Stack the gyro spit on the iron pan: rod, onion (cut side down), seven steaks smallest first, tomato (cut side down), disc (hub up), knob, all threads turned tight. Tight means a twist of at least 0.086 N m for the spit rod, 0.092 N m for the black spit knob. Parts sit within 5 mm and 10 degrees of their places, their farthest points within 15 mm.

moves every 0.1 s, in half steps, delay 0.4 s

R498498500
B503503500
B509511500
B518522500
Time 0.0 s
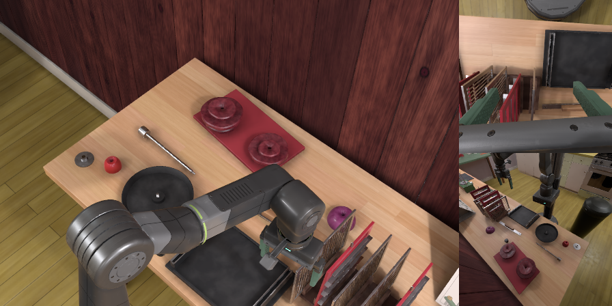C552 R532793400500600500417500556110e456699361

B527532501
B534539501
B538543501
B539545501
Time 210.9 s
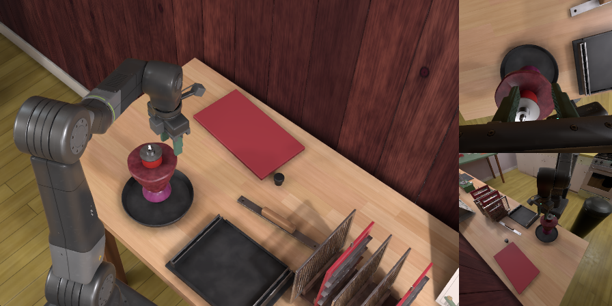C552 R466801487500600500562500421047e427697417

R579558515500514498500
R579558515500516498500
R579558513500516498500
R579558513500516498500
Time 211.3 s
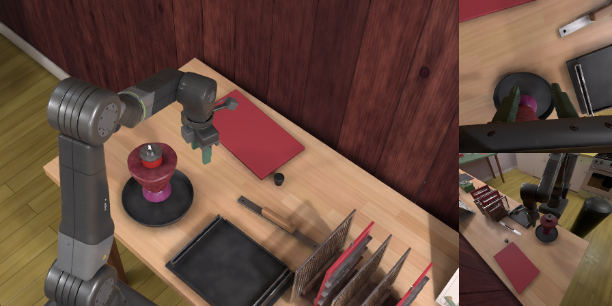C552 R484814491499600500551500414047e437702431

R575554512500514498500
R571550511502514498500
R561544511502512498500
R549536508500510500500
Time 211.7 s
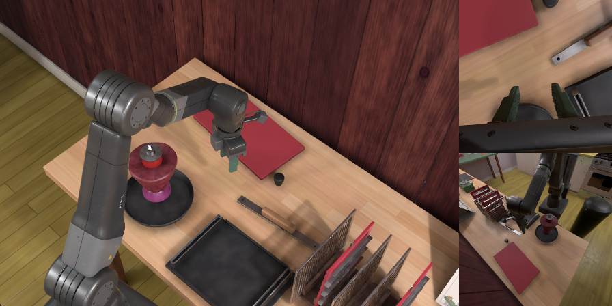C552 R502827494499600500541500409047e451711443

R536526506500508500500
R526518503
R516510501500502498500
hold
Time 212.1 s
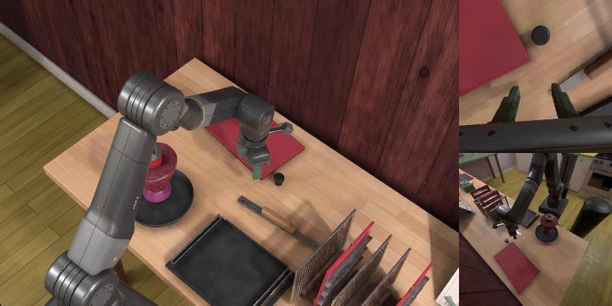C552 R518839497500600500531500405047e463721451

R498500500
hold
hold
hold
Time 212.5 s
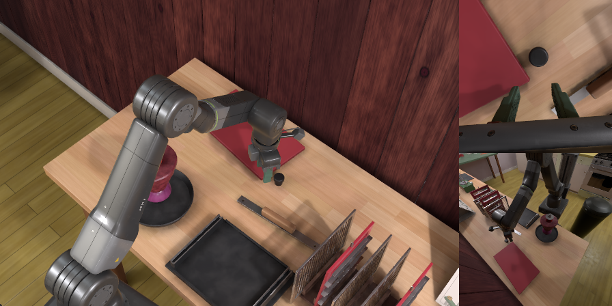C552 R525844498500600500527500404047e468726454

hold
R496496499
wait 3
R515500499500502500500
R531500500500504500500
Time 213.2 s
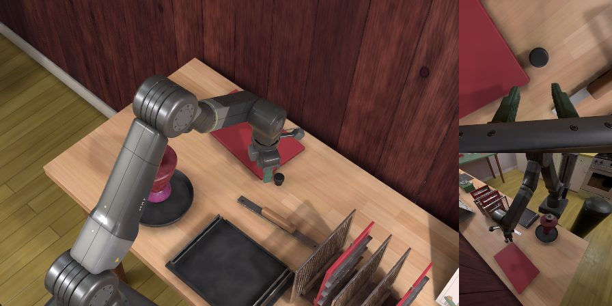C552 R524844498500600500527500404047e468726454

R540500502500506500500
R540498502
R533498501500504500500
R520498500
R508498500
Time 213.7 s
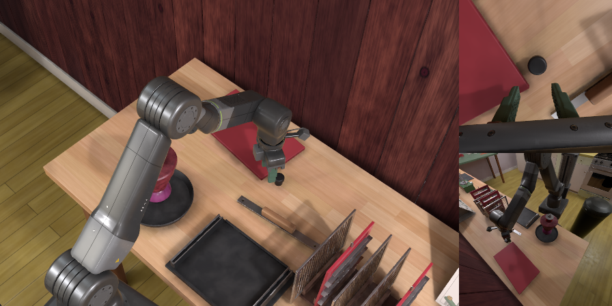C552 R529844499500600500525500403047e470727455

hold
hold
R500512498
R500524498
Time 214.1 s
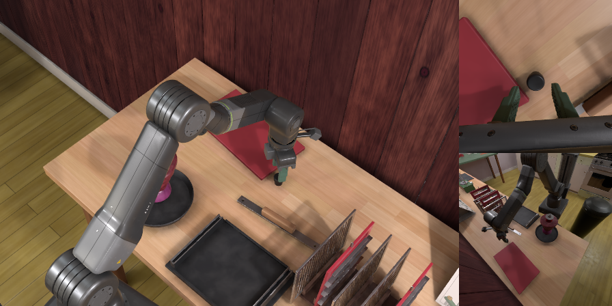C552 R535844499500600500523500403047e474731455

R500534500
R498534500
R498526500
R498516498
R500506500
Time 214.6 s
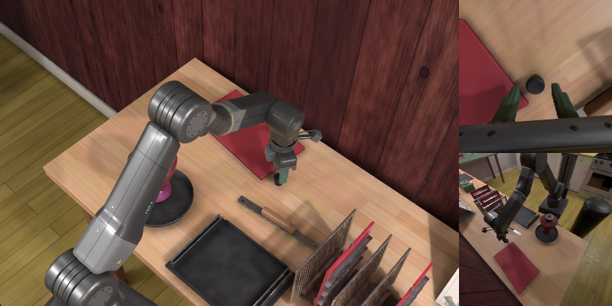C552 R536847499500600500523500403047e475732456

hold
R498498500
R498498498500500500460
R498498498500500500460
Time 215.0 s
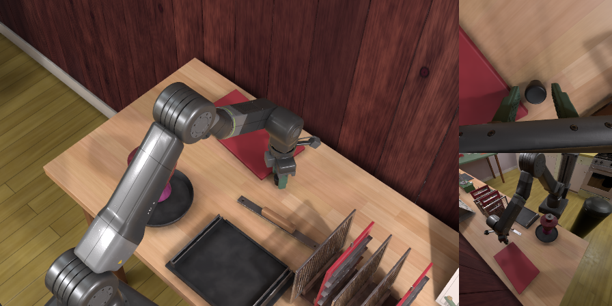C552 R536853499500600500523500403047e477735458

R498498500500500500460
hold
R498498500500500500462
hold
hold
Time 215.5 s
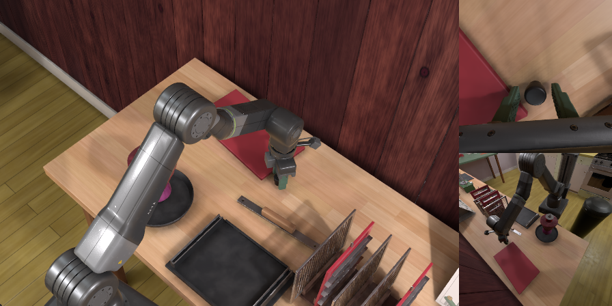C552 R536853499500600500523500403047e477736458

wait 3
R498480498
R497462497
R488446498
R478442495500496500500
R465436493500492500500
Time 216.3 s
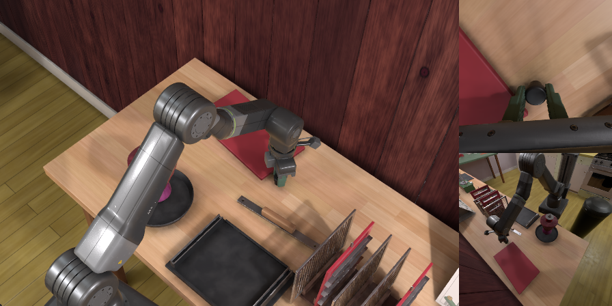C552 R536853499500600500523500403028e477736458

R449436491500490500500
R435432490500488500500
R427428487500488500500
R425424486500486500500
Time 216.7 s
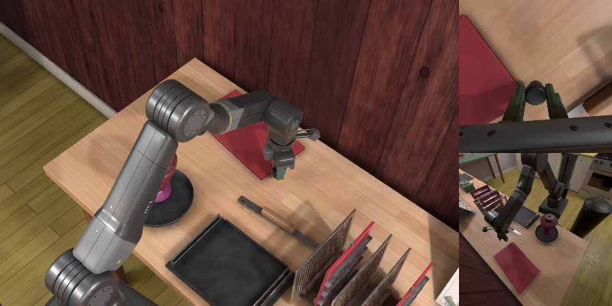C552 R534843499500600500524500403028e473729455

R425424486500486500500
R425426486500486502500
R426426484500486502500
R425426486500486500500
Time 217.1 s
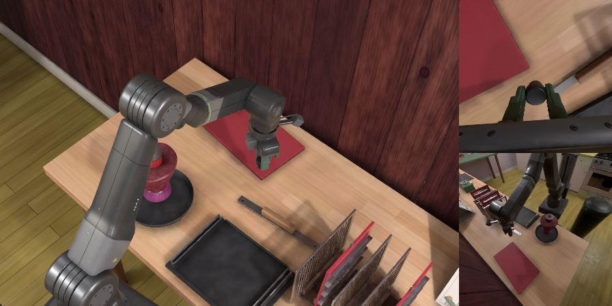C552 R520828497500600500532500405028e461717447

R425426486500486500500
R425428486500486502500
R425426486500486502500
R426426484500486500500
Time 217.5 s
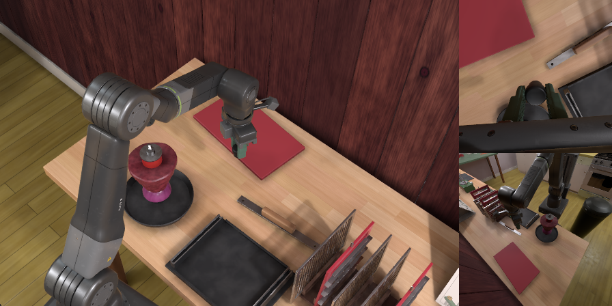C552 R504811494500600500542500409028e447707436

R426426484500486500500
R421432485500486502500
R417440484500486502500
R414462484500486502500
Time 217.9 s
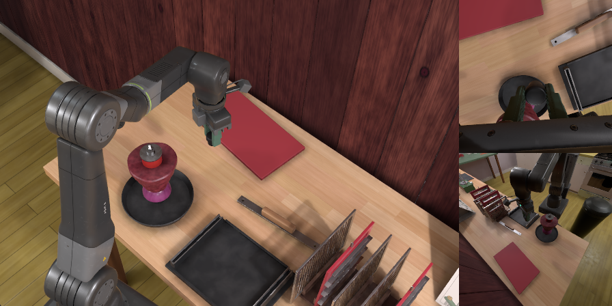C552 R488795491500600500552500415028e435700424

R414484484500486500500
R425502486500488500500
R441512489500490502500
R460514494500494502500
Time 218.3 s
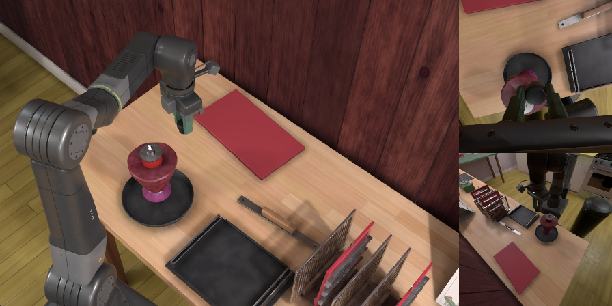C552 R470780488500600501561500421028e425696410

R477512495
R491506496500498500500
hold
hold
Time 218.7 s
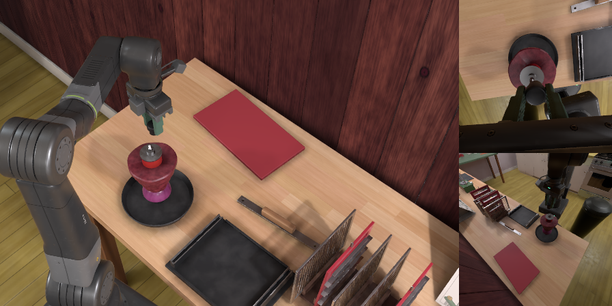C552 R454780485500600500568500427028e421695402

hold
R500500500
R502500500
hold
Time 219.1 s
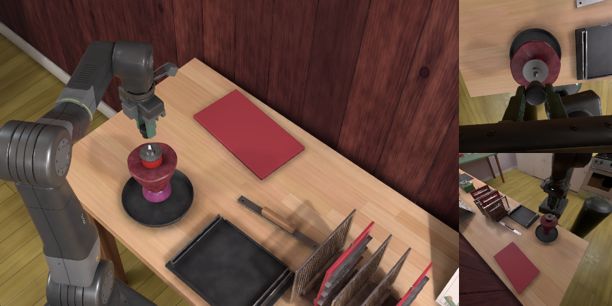C552 R451781484500600500570500428028e421695401

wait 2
R500512500
R500526500
R500532500
R500532498
R498526498
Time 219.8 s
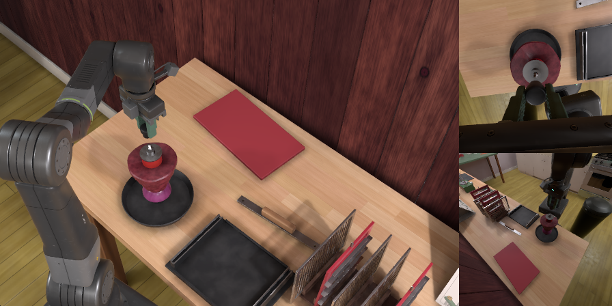C552 R451781484500600500570500428028e421695401

R500518500
R500508498
R500502498
hold
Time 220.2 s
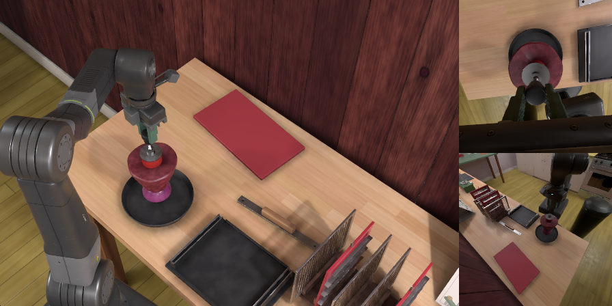C552 R451788484500600500570500428028e421695404

hold
R500502500
R500506500
R500508498
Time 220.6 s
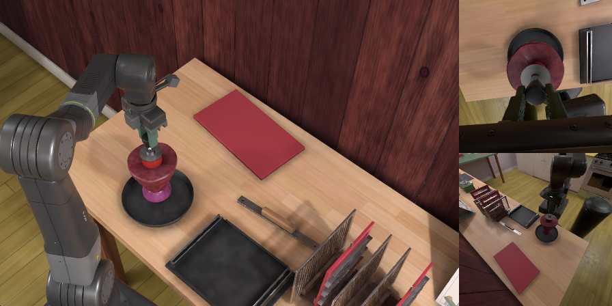C552 R451790484500600500570500428028e421695404

R500508498
R500510498
R498510500
R498508500
R500498498
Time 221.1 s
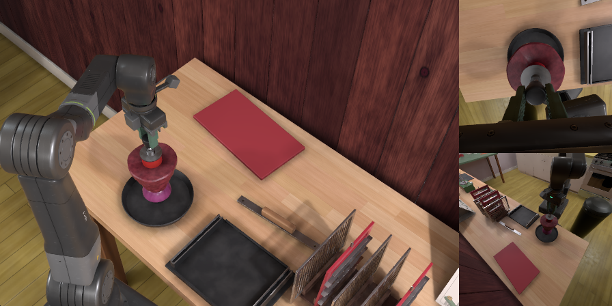C552 R451792485500600500570500428028e422695405

hold
hold
R498500498
hold
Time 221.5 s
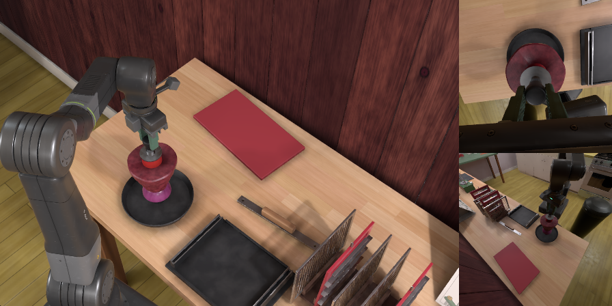C552 R451793485501600500570500428028e422695406

hold
R498500498500546502500
R498500498500592502500
R498500498500606500500
R498500498500608500500
R498500500502608502500
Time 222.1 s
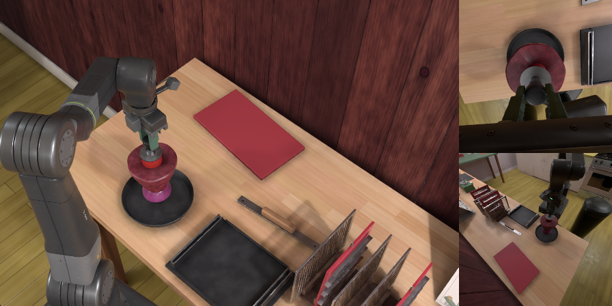C552 R451793485500600500570500428028e422696406

R498500500502608502500
R498500500500608500500
R498500500500606500500
R498500500502606500500
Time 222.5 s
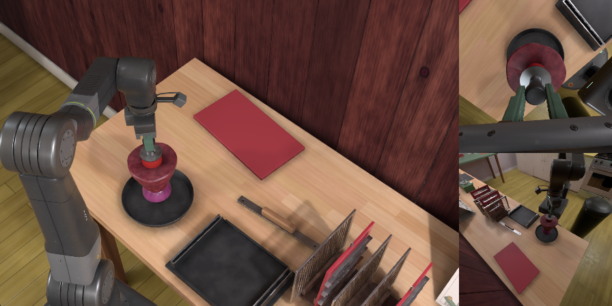C552 R451793484500600500501500400028e422696406

R498500500502608500500
R500500500502608500500
R500500500500608500500
R500500500500608500500
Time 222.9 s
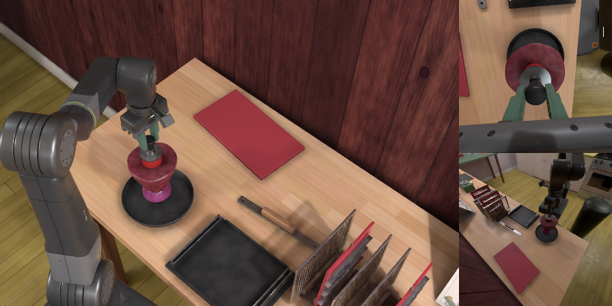C552 R451793484500600500428500431028e422696406

R500500500502606500500
R500500500500606500500
R500500500500608500500
R500500500500608500500
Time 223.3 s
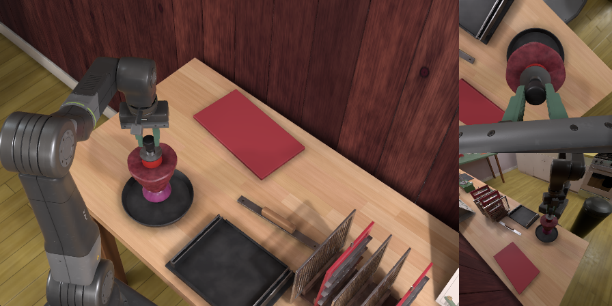C552 R451793484500600500400500506028e422696406

R500500500500608500500
R500500500500606500500
R500500498500606500500
R500500498500608500500
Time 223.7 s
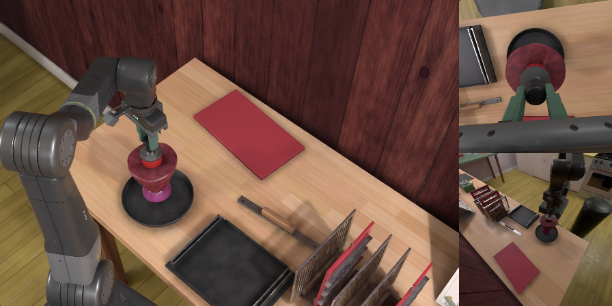C552 R451793484500600500436500577028e422696406

R500500498500608500500
R500500498500606500500
R500500498500608500500
R500500498500608500500
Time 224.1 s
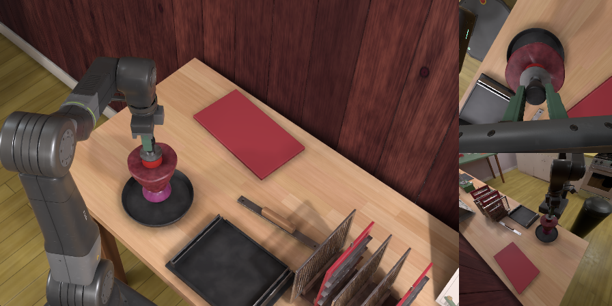C552 R451793485500600500513500599028e422696406

R500500498500600500500
R500500498500562500500
hold
hold
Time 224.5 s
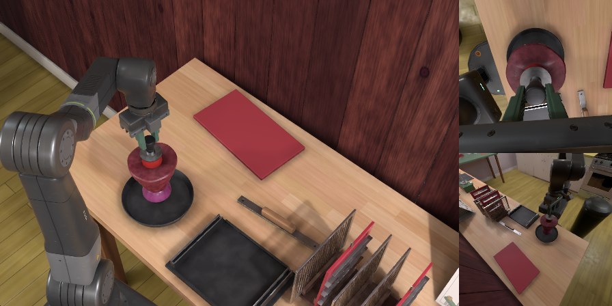C552 R451793485500600500582500558028e422696406

R500500498500500500500
R500500498500500500512
hold
hold
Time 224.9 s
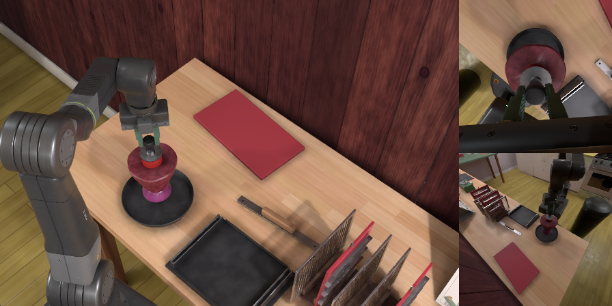C552 R451793485500600500599500514028e422696406

hold
R500500498500494500500
R500500498500456500500
R500498500500414500500
R500498500500396500500
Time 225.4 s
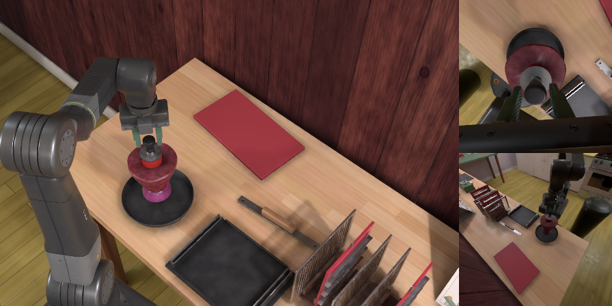C552 R451793485500600500599500514040e422696406

R500500500500394500500
R500500498500394500500
R500500498500394500500
R500498498500394500500
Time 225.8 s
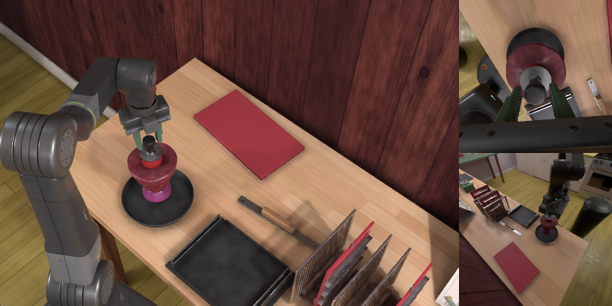C552 R451793485500600500584500554040e422696406

R498500500500394500500
R500500500500394500500
R500500498500394500500
R500498498500394500500
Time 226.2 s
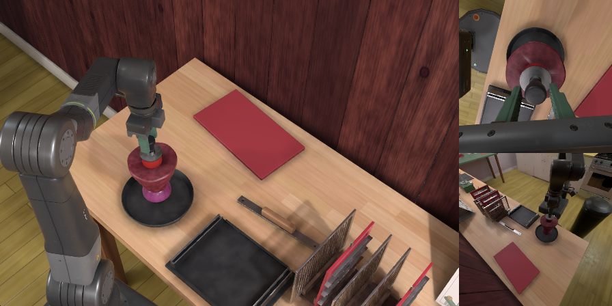C552 R451793484500600500518500598040e422696406

R500498498500394500500
R500500500500394500500
R500500500500394500500
R500500500500394500500
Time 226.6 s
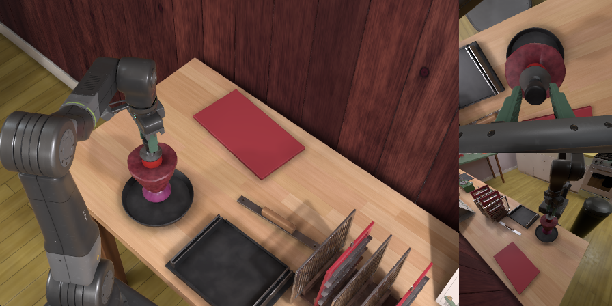C552 R451793484500600500441500581040e422696406

R500500498500394498500
R500500498500392498500
R500498498500392500500
R500498500500394500500
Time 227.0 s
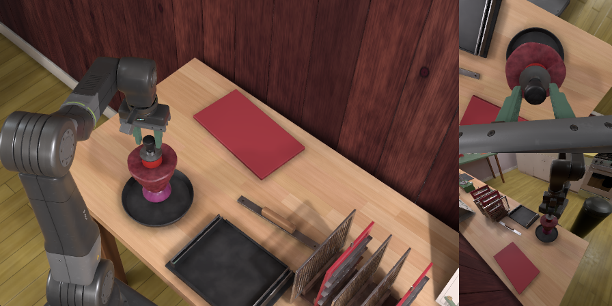C552 R451793485500600500401500513040e422696406

R500500500500394500500
R500500498500394500500
R500500498500394500500
R500500498500394500500
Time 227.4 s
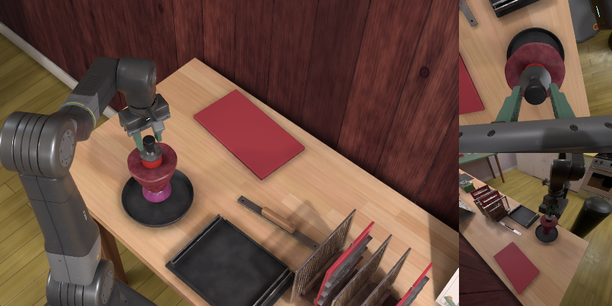C552 R451793484500600500423500436040e422696406

R500500500500394500500
R500498500500394500500
R500498498500394500500
R500498498502394500500
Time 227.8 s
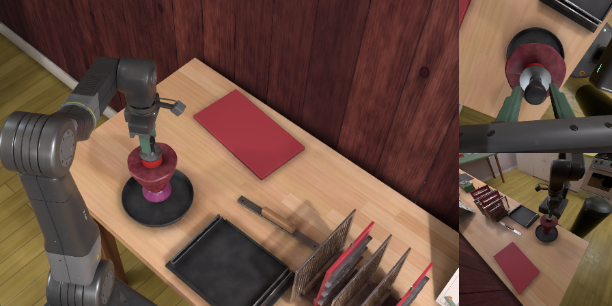C552 R451793484500600500493500400040e422696406

R500500500502402500500
R500500500500438498500
hold
hold
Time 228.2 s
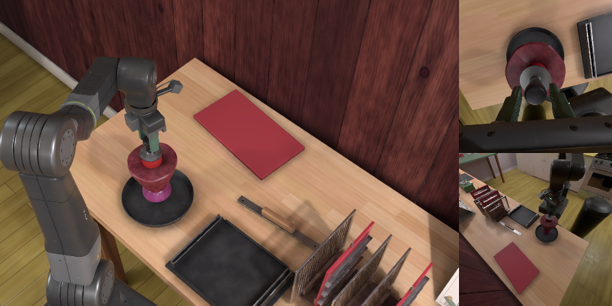C552 R451793484500600500568500427040e422696406

R498500498500500502460
hold
hold
hold
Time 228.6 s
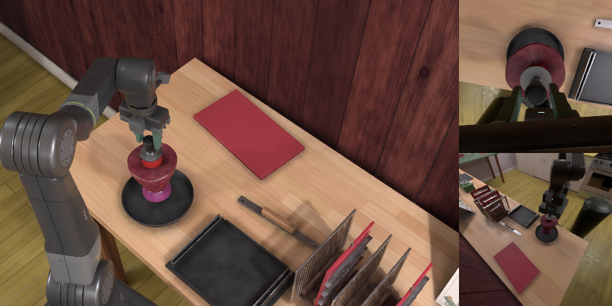C552 R451793485500600500590500457040e422696406

hold
hold
R500498500500508498500
R500500500500546498500
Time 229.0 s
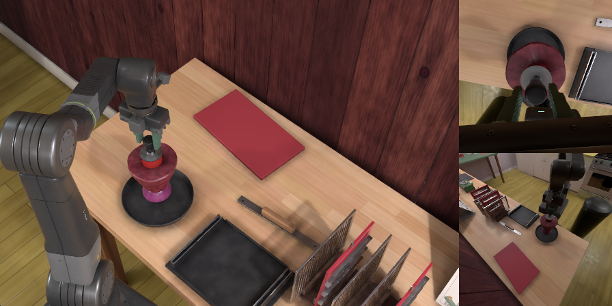C552 R451793484500600500590500457030e422696406

R500500500500586500500
R500500500500602500500
R500500498500606500500
R500500498500606500500
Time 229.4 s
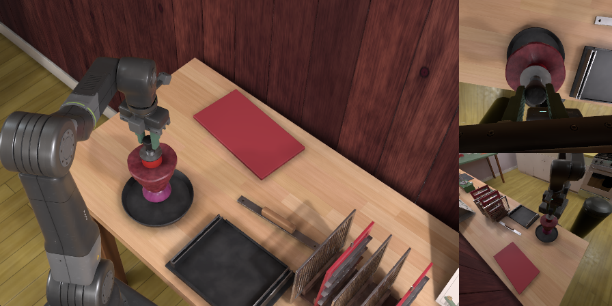C552 R451793484500600500587500450029e422696406

R500500500500606500500
R500500500500606500500
R500500498500606500500
R500500498500606500500
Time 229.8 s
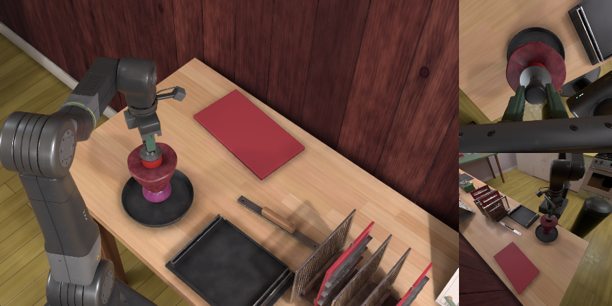C552 R451793484500600500527500404029e422696406

R500500498500606500500
R500500498500606502500
R500500498500606502500
R500500498500606500500
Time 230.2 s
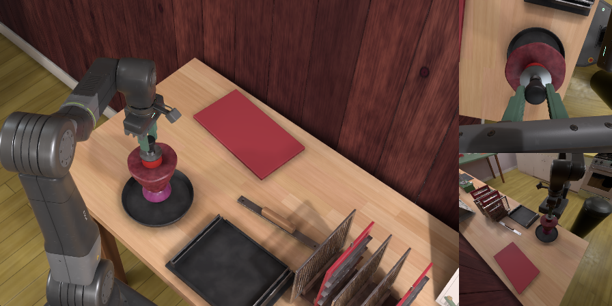C552 R451793485500600501449501414029e422696406

R500500498500606502500
R500500498500608502500
R498500498500608500500
R498500498500606500500
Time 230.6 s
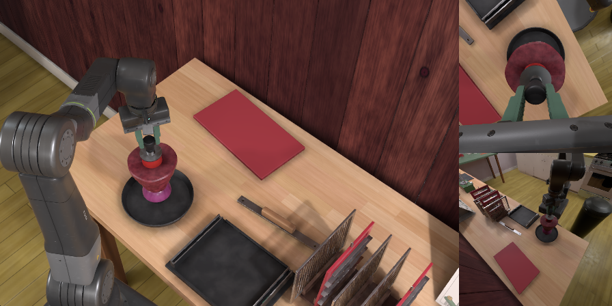C552 R451793485500600500402500478029e422696406

R500500498502606502500
R500500498502606502500
R498500500500606500500
R498500500502606500500
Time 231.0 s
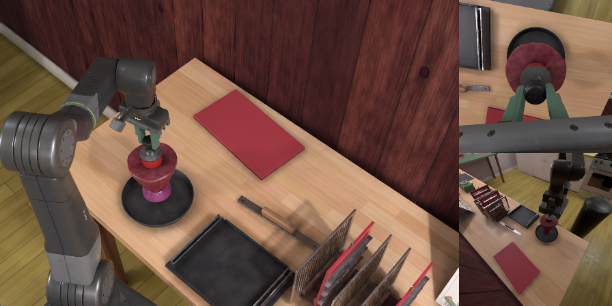C552 R451794485501600500417501556029e422696406

R498500498502606500500
R498500500502606500500
R500500500502606500500
R500500500502606500500
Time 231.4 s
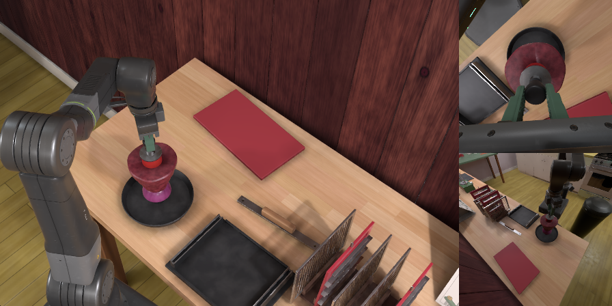C552 R451794485500600499484501599029e422696406

R500500500502606500500
R500500500502608500500
R500500500502600500500
R500500500500560498500
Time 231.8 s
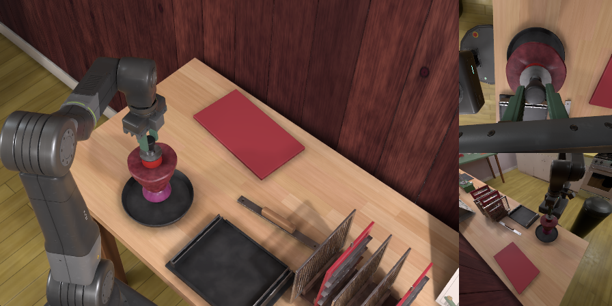C552 R451794484500600499561501579029e422696406

R500500500500520498500
hold
hold
R500500500500500500512
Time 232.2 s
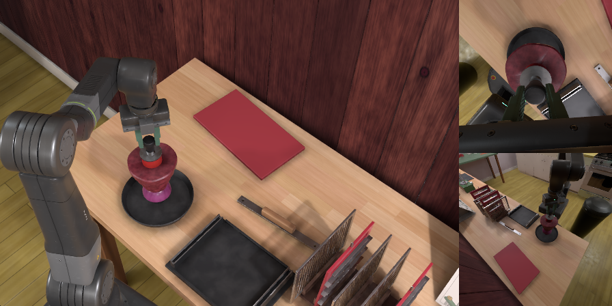C552 R451794484500600500599500517029e422696406

hold
hold
hold
R500500498502492498500
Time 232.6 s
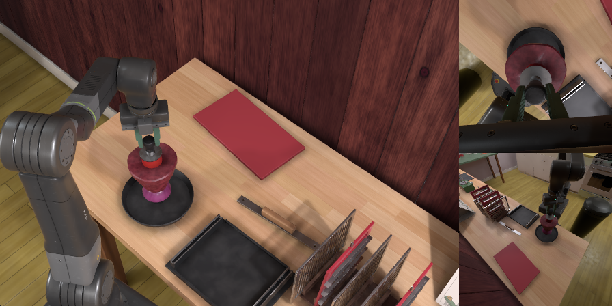C552 R451794484500600500599500513029e422696406

R500500498502454498500
R500498498500414500500
R500498500498398500500
R500500500500396500500
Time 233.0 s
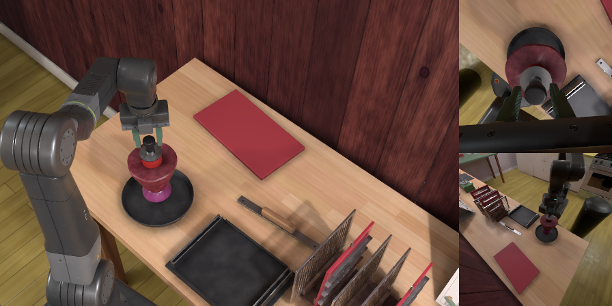C552 R451794485500600500599500514041e422696406

R500500498500394500500
R500500498500394500500
R498500498500394500500
R500500498500394500500
